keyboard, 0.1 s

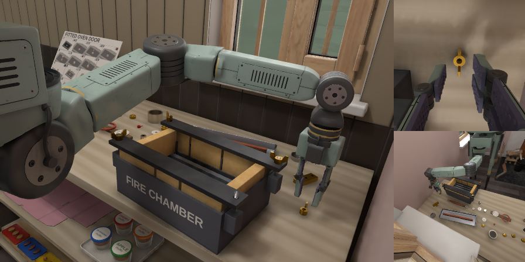R 284 401 584, 0 100 0, 82 0 -58, 32. Base. Camera 463, 2 41 91, 100 -6 0

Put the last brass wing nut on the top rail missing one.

> f10
